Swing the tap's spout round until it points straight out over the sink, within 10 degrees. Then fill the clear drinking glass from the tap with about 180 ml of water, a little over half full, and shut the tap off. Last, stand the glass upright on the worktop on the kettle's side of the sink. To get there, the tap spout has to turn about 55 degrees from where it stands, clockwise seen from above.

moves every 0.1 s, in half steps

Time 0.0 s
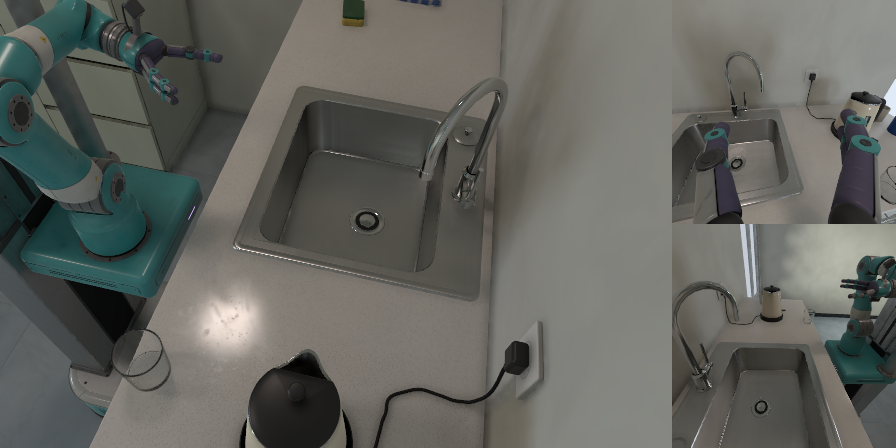C554 R447634419590511459460489409106t500437622i510562623m490562623e390619378

hold
R500504500
R500518500e500518500
R500536500e500536500
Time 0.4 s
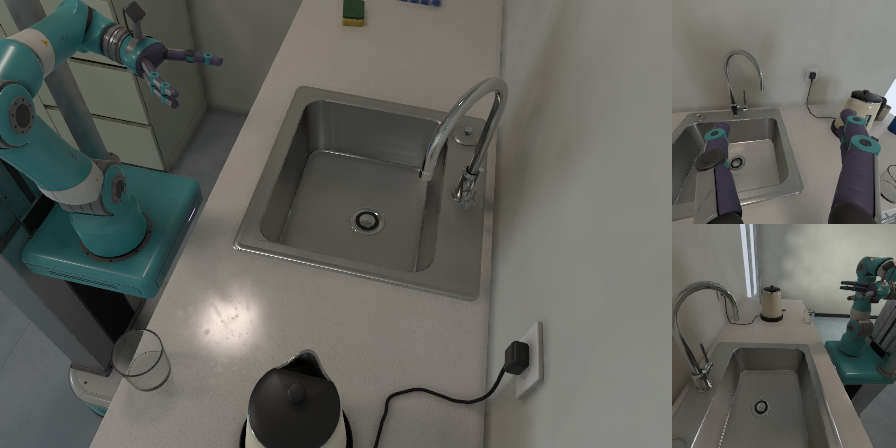C554 R447637419590511459460489409106t500437622i510562623m490562623e390620378

R500548500e500546500
R500552500e500544502
R500550500e500542502
R500544500e500542500
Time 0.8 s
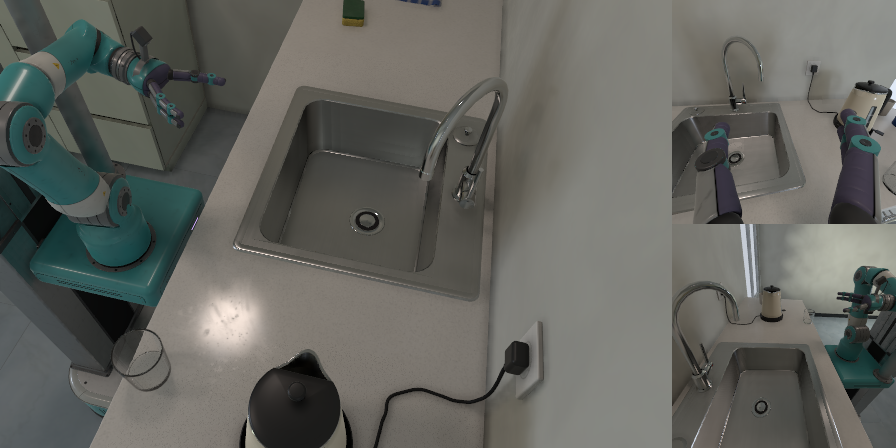C554 R447647420590511459460489409106t500437622i510562623m490562623e390629378

R500538500e500542500
R500528500e498544498
R500514500e498528498
hold
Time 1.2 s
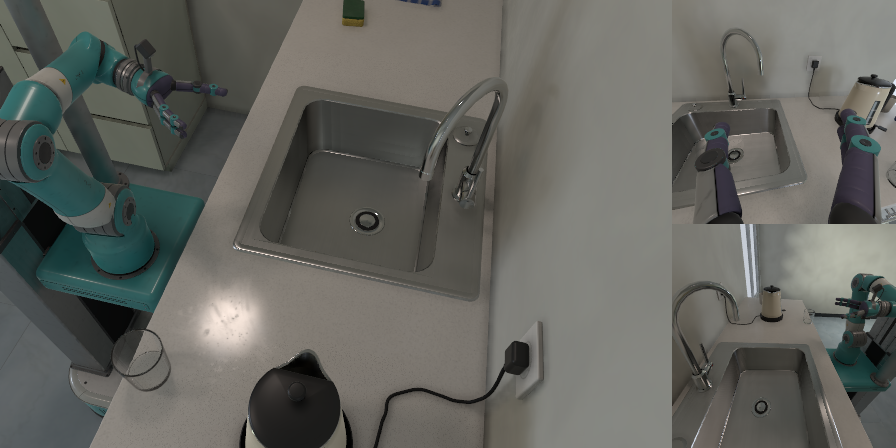C554 R447652420590511459460489409106t500437622i510562623m490562623e390637378

hold
hold
hold
R510500497t500504500i500496500m500496500
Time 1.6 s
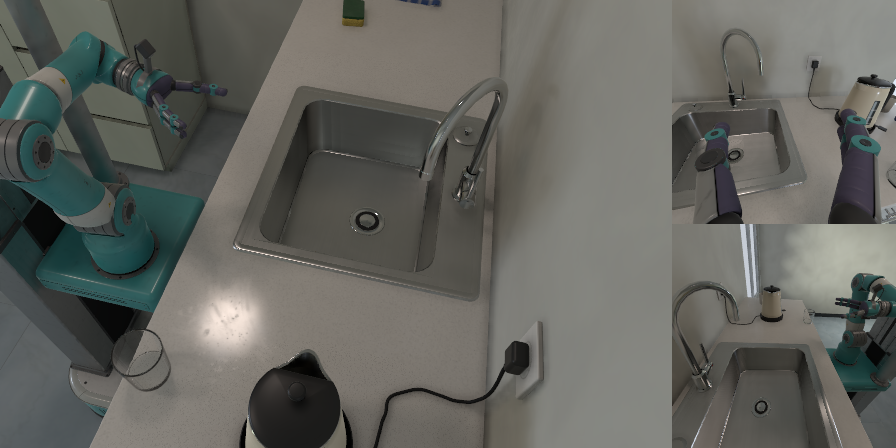C554 R447652420590511459460489409106t500437622i510562623m490562623e390637378

R525500495502500502500t500512500i500488500m500488500
R546500489505500507500
R564502485507498509500t500510499i500490499m500490499
R583502480507496511500t500507499i500490499m500490499
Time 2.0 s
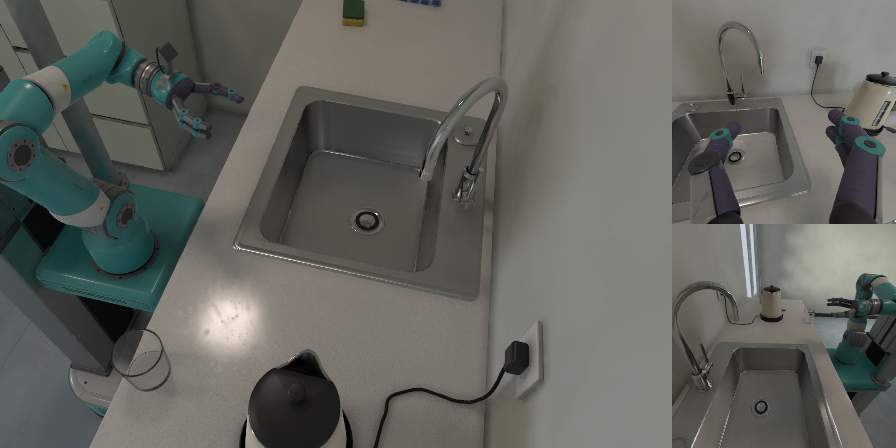C554 R458652417590517460461490409085t500450622i510549623m490549623e383637379

R597500477509492511500t500506500i500489500m500489500
R606500476511490513500t500506500i500488500m500488500
R608502476511488513500t500506500i500488500m500488500
R606502476509486513500t500507500i500488500m500488500
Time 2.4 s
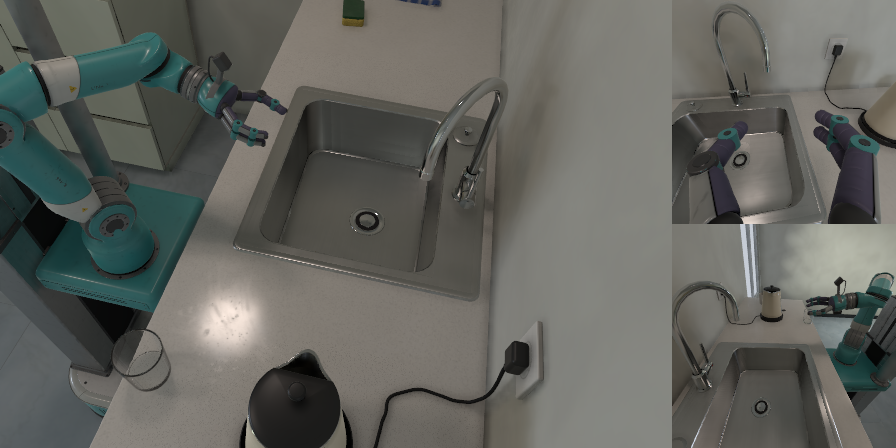C554 R480653412590528467467493406064t500457622i510535623m490535623e375635391

R606500474509486513500t500508500i500495500m500495500
R606500474509484513500t500509500i500495500m500495500
R608500474509484513500t500509500i500496500m500496500
R608500474509484513500t500509500
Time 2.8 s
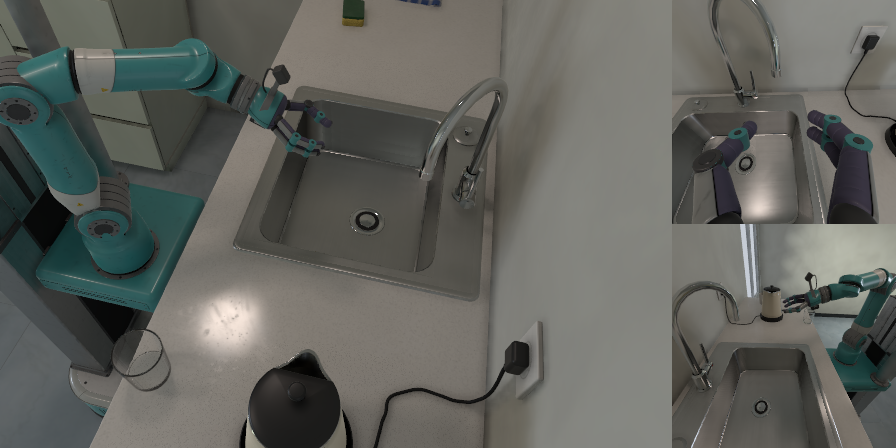C554 R502653407589539478478496403048t500466622i510529623m490529623e386632403

R610498473507484513500t500502500i500495500m500495500
R610498473505482513500t500510498i500489498m500489498
R606500474505482513500t500503500i500498500m500498500
R593500479505484511500t500502500i500502500m500502500
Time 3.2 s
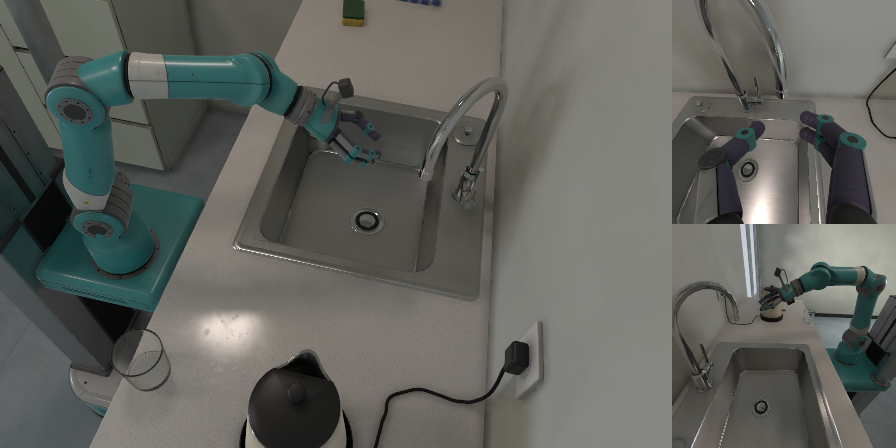C554 R524653402587549490490499401035t500473622i510523623m490523623e407633405

R579500483503486510500t500498501
R556500488501488506500
R535502494502492504500i500502500m500502500
R515500496
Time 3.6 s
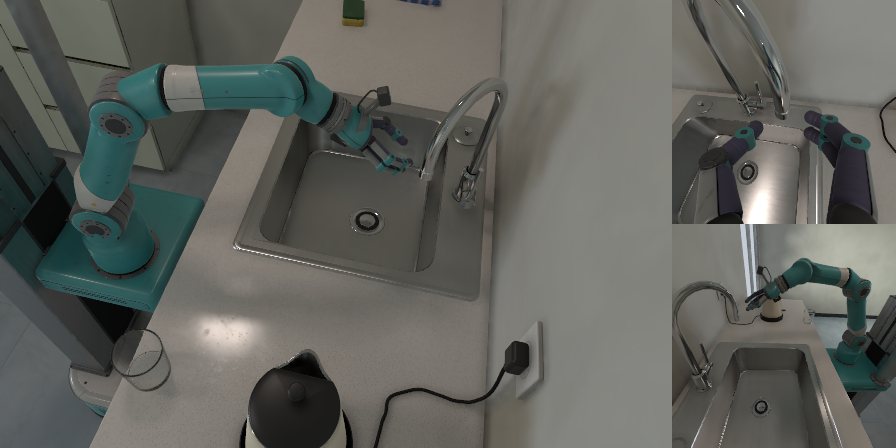C554 R535653400585553497497500400041t500471622i510527623m490527623e422638404

hold
hold
hold
R506504501t500503499i500499500m500499500
R516510502t500511498i500493499m500493499
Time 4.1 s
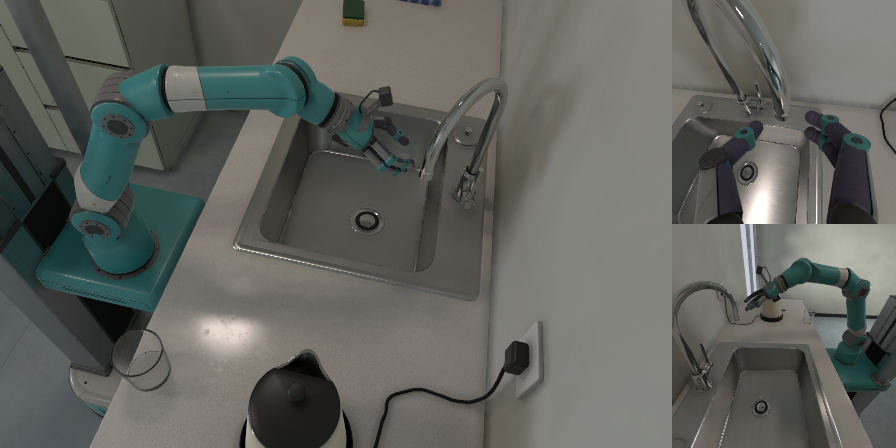C554 R535653400585553497497500400041t500472622i510527623m490527623e423639403

R530518502t500503499i500498500m500498500
R540524501t500511498i500491499m500491499
R546528501t500497501i500500501m500500501
R544528501t500501501i500497501m500497501
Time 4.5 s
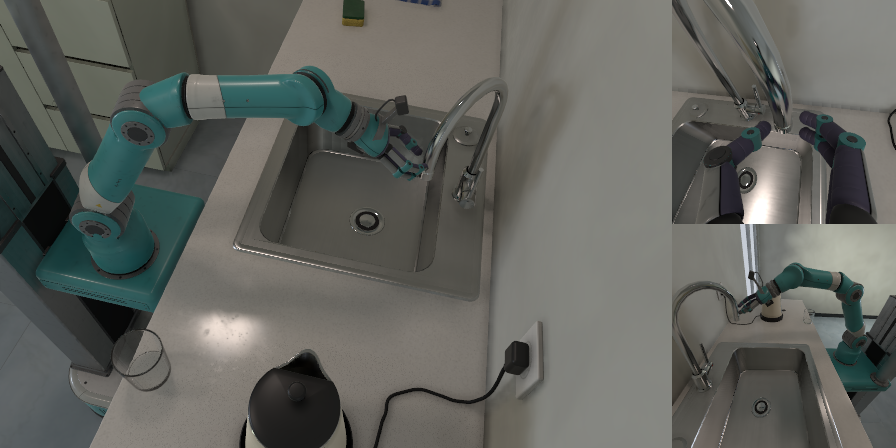C554 R543658400585553497497500400026t500480621i510521622m490521622e431642403

R534522502t500500501i500499500m500499500
R522514501t500507499i500495499m500495499
Rt500502500i500498500m500498500
Rt500506498i500494499m500494499
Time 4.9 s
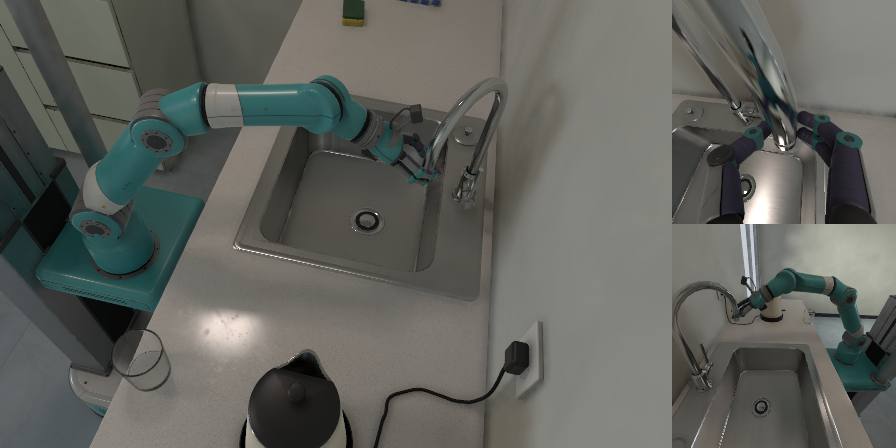C554 R548661400585553497497500400022t500482621i510519623m490519623e436646403

R500498500t500497501i500501501m500501501
Rt500502501i500497501m500497501
Rt500502500i500498500m500497500
Rt500515494i500488496m500487496
Rt500524487i500480491m500480491
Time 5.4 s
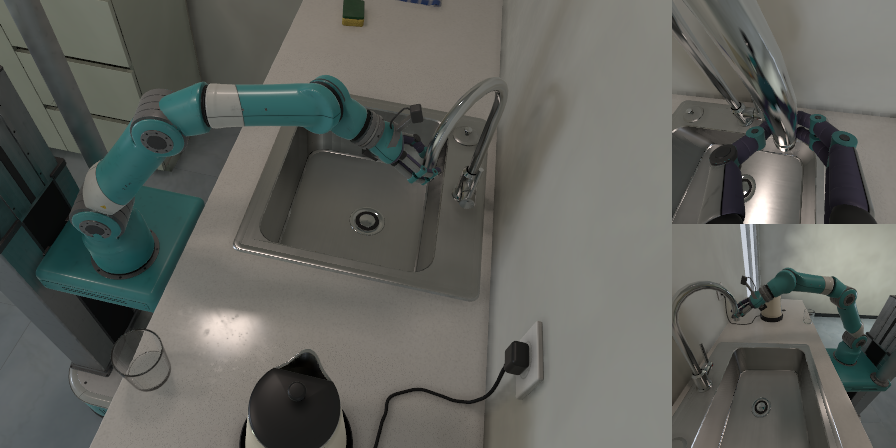C554 R548661400585553497497500400017t500484621i510514622m490517623e436646403

R500500500t500522489i500483493m500481492
Rt500519491i500489496
Rt500517492i500492497m500484494
Rt500516493i500493497
Rt500515494i500494498m500485495
Rt500514494i500495498m500486495
R493500505500498500500m500487495
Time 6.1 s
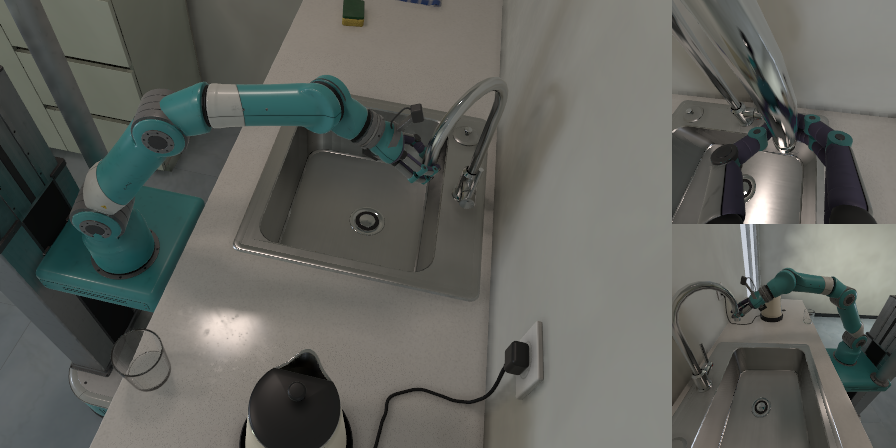C554 R548661400585553497497500400012t500486621i510510621m490516623e436646403

R486500514500496500500t500513495i500495498m500487496
R474500531500494500500t500512495i500496498m500488496
R464500546500492500500
R459498560502488500500t500511496i500497499
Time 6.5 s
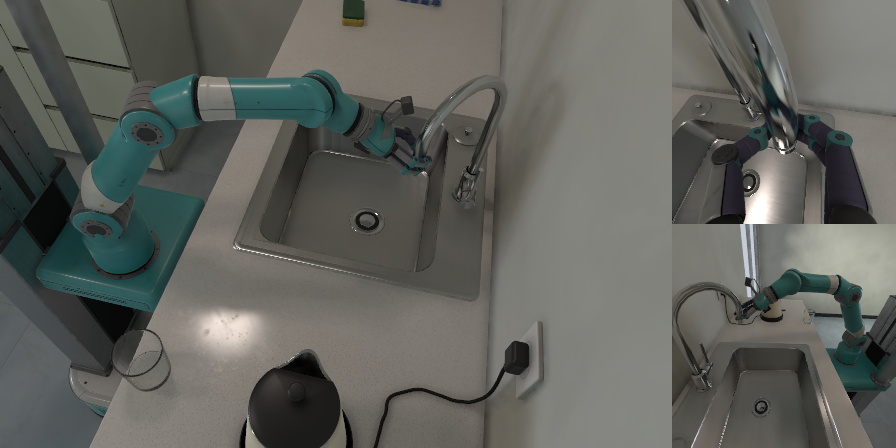C554 R544661407585553500501499400011t500486621i510510621m490515623e431642405

R460498570502486500500t500510496m500490496
R465498576500484500500i500499500m500491497
R471500579500482500500t500508497i500501501m500492498
R476498580502482500500t500507497i500501500m500495499
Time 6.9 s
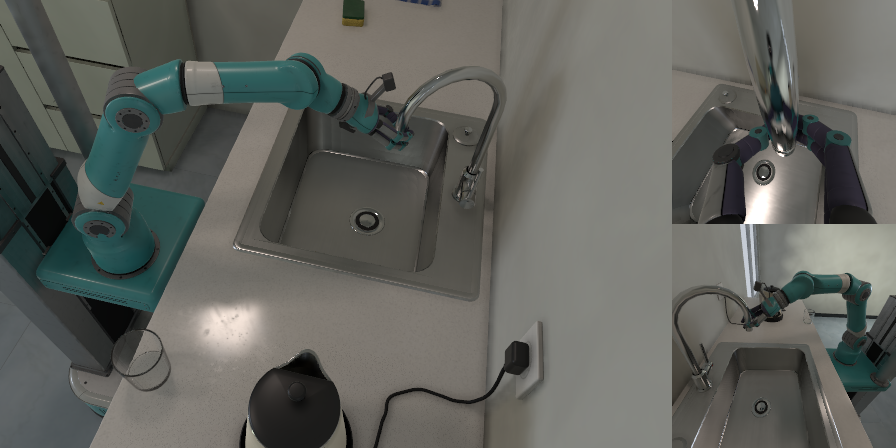C554 R538661422585553509511499401009t500487621i510508621m490514622e425639409

R484498581502482500500t500505498
R493498578500484502500t500504498i500501500m500495498
R498498570500486502500t500502499
R500498552502490500500i500501500
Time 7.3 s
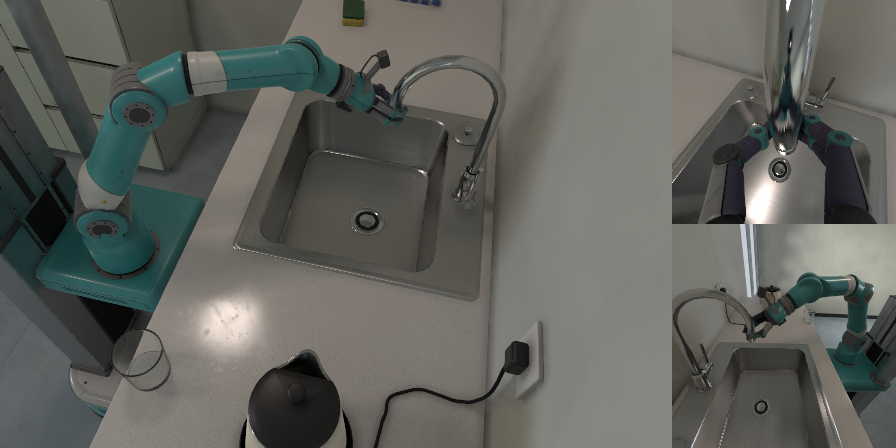C554 R536661438583553518522499402012t500487621i510510621m490516623e426640412

R500500532502492500500t500501499m500495499
R498498516t500501500m500498500
Rt500501500m500501500
Rt500499500i500501500m500502500
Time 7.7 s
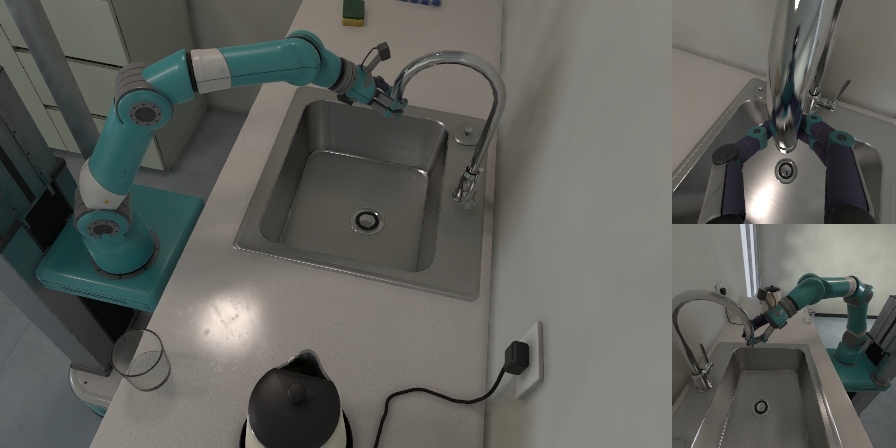C554 R537661442582553521525500403015t500486622i510512622m490518623e427641414

Rt500497500i500502500m500502500
R500500500t500496500i500503500m500503500
R500500500t500494500i500507500m500504499
Rt500495500i500509501
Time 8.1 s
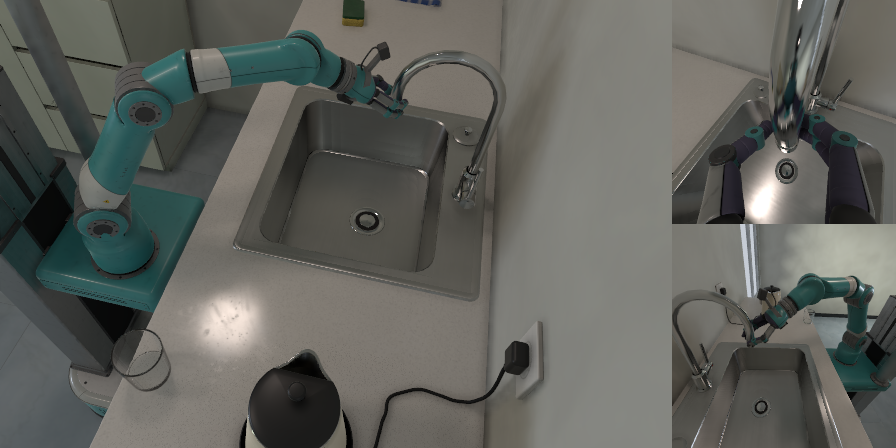C554 R536661442582553521525500403022t500482622i510515622m490521623e427641414

Rt500496500i500506501m500501500
hold
hold
Rt500499500m500499500
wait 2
R490494497t500491500i500509500m500508500
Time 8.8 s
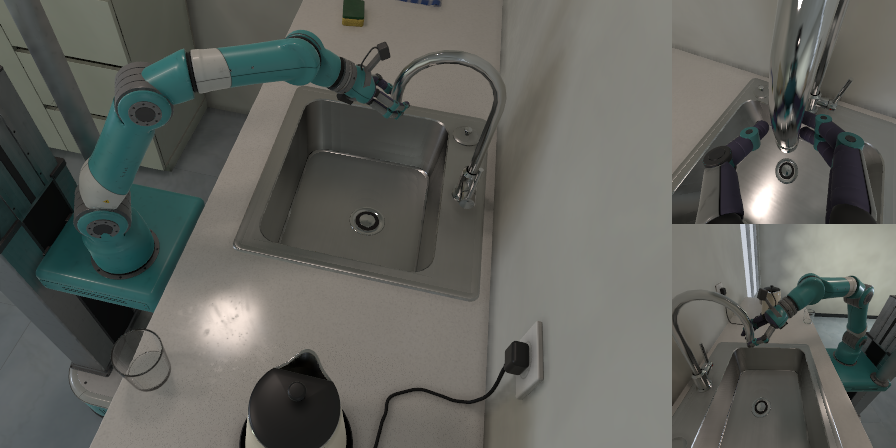C554 R536661442582553521525500403029t500477622i510521623m490522623e427641414

R479486493500500502500t500483500i500517500m500517500
R458476483497502506500t500476500i500525500m500524500
R441474471497502510500t500472500i500528500m500527500
R427482451497506510500t500475501i500527500m500526500
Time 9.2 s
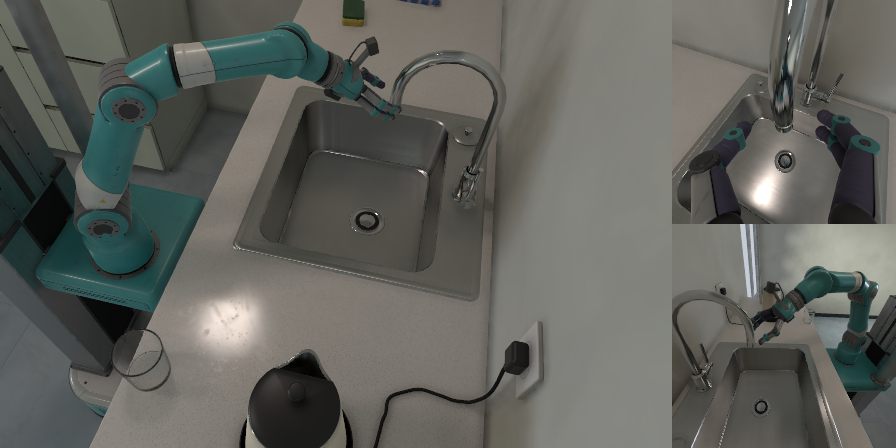C554 R528657439580556520524500403074t500455623i510544624m490544624e420638412

R423494435497510512500t500483500
R423506422499514512500i500510499m500510499
R425514417499516512500t500496499m500504499
R427518415499518512500
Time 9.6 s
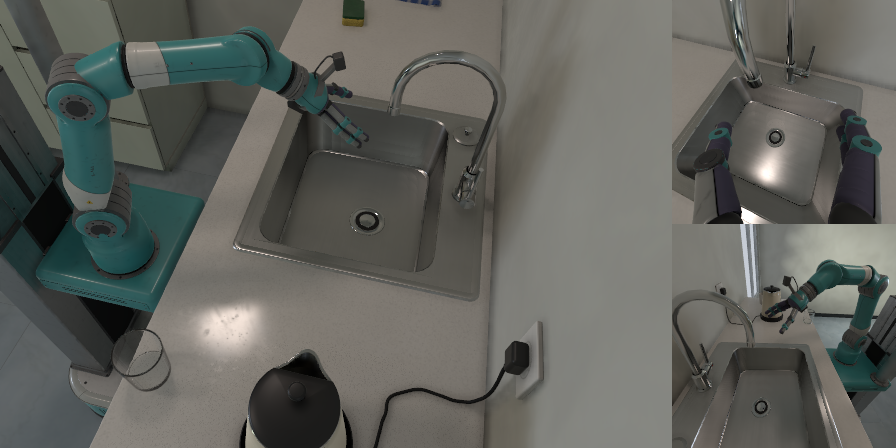C554 R512658424577562513516500401106t500438623i510562623m490562623e404633407

R427520415496520514500
R429520415498522514500
R428518413499522512500
R427518415499524512500
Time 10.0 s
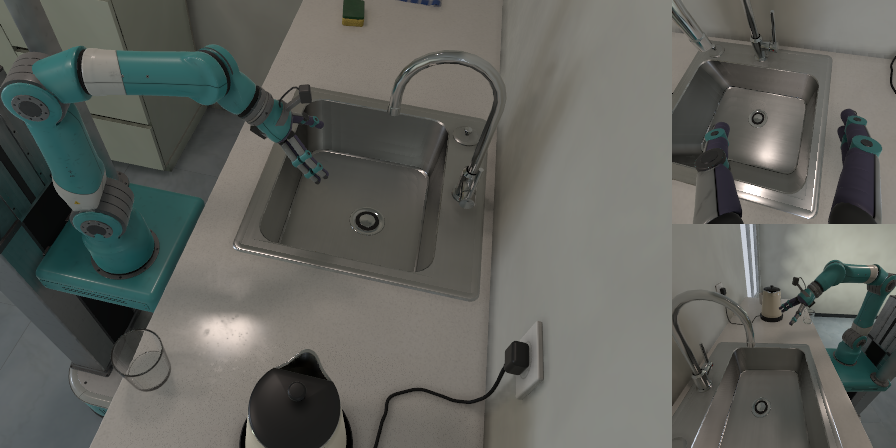C554 R497662406573568501502500400106t500436622i510562623m490563623e390632405

R427518415499526512500
R429518415501530512500
R430518413501532512500
R429518415501532512500
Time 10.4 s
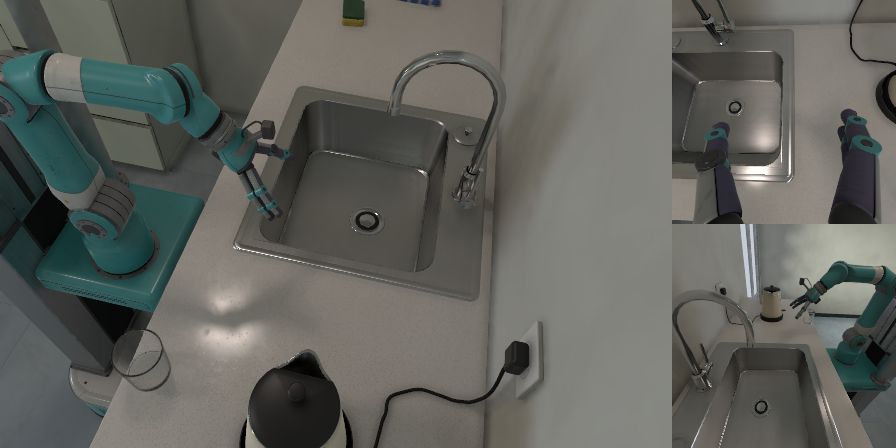C554 R482666388567574488482500402106t500436622i510562623m490563623e380633407

R429518415503534512500
R427518415503536512500
R430520413503538512500
R429518415503540510500
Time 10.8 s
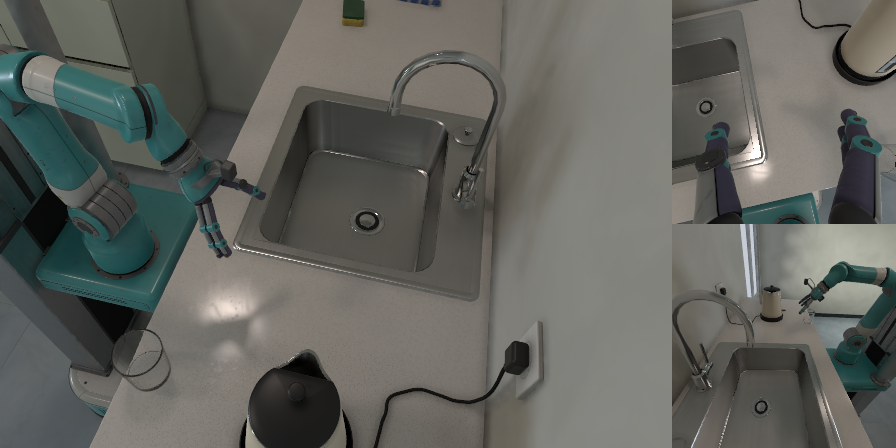C554 R466670371556579475458500409106t500436622i510562623m490563623e376634413

R431518415505540511500
R433516418505540511500
R435516418505540509500
R433518418505540509500
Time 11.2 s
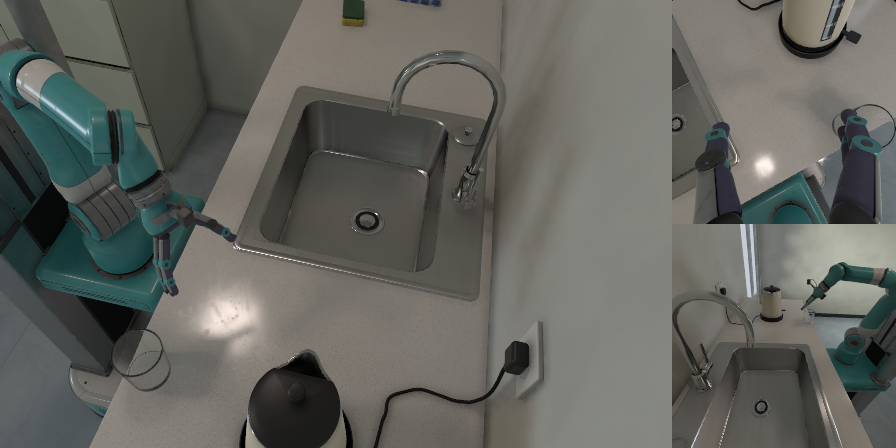C554 R452673354543583464435501424106t500436622i510562623m490563623e379634417

R433520418505540509500
R433526418505540507500
R433534418505538507500
R440538428504532504500
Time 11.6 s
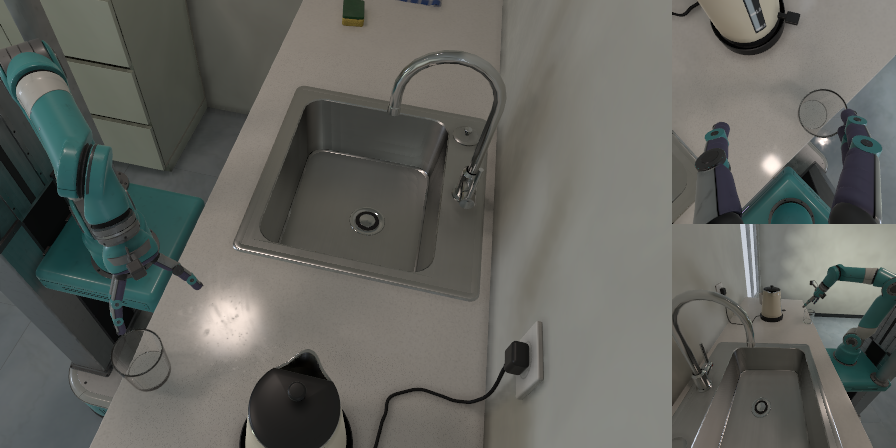C554 R438679337528587459417501444106t500436622i510562623m490563623e386633415

R451538440500526502500
R467532458498518502500
R479522473500512502500
hold
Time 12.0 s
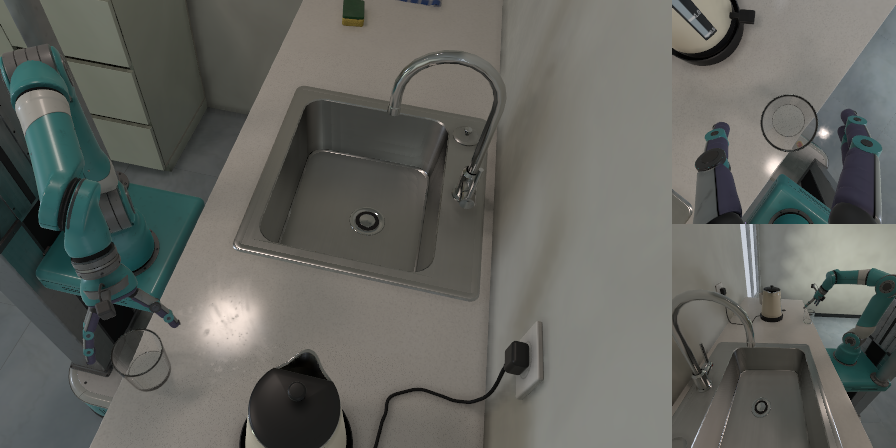C554 R430686328521587456410500456106t500436622i510562623m490563623e389632412

R496502496
R500500500498500500500
hold
hold
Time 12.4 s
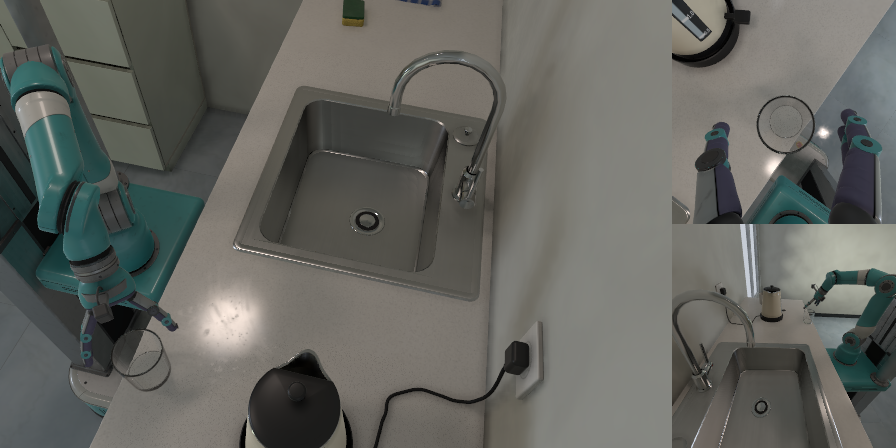C554 R429686327521587455410500457106t500436622i510562623m490563623e389632412

R500510500t500504500i500495500m500496500
R500522500t500509500m500495500
R498538502t500506500i500495500m500495500
R498550502t500504500i500496500m500495500
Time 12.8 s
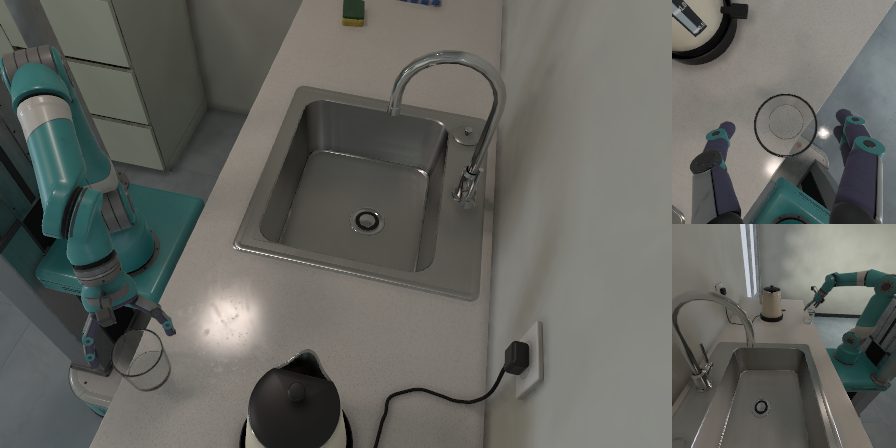C554 R429690327521587455410500457100t500443623i510557623m490558623e389632412

R500556502t500502500i500495500m500495500
R500556500t500502500m500495500
R500544500t500503500i500496500m500496500
R500530500i500496500m500496500
